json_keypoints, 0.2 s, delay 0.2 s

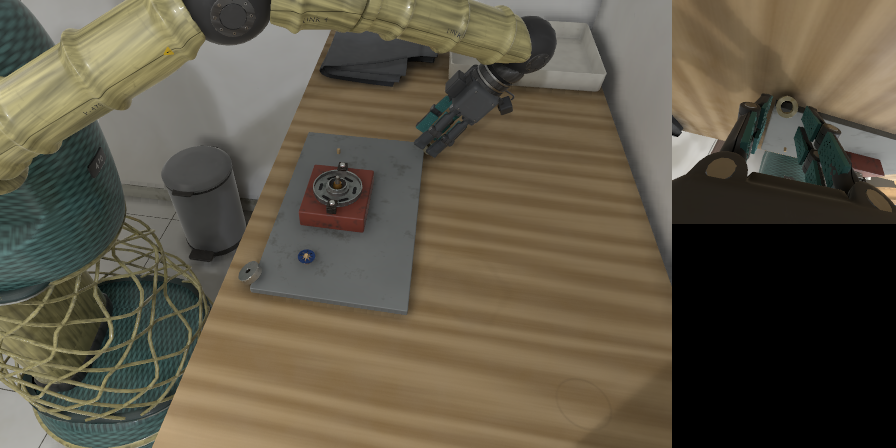R 823 91 42, -55 8 -83, -14 -99 0, 42. Camera 678 -658 601, -4 68 -74, 100 3 -3
{"arm": {"points": [889.0, 81.5, 141.4, 827.1, 122.0, 41.9, 818.1, 60.5, 41.9]}}

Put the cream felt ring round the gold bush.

{"arm": {"points": [885.2, 81.9, 135.7, 823.5, 122.3, 36.1, 814.4, 60.8, 36.1]}}
